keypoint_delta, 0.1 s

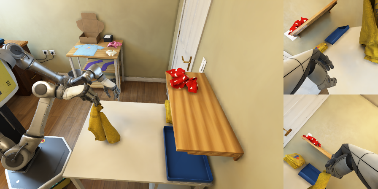R -210 530 552, 64 76 2, 76 -64 4, 0, tips 17 43 134, 26 54 136, 5 53 136, -11 51 131. L -199 771 853, 8 100 -2, -95 8 31, 31, tips 15 -28 134, 25 -74 135, 7 -77 135, -11 -76 131. Base. Camera 1697, 2 65 76, 100 -4 0

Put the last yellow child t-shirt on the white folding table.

R500500500500500500500500500t505540478i492475487m500488492 L501507487509500500490501497t500501500i500499500m500502500r500501500 B500500500
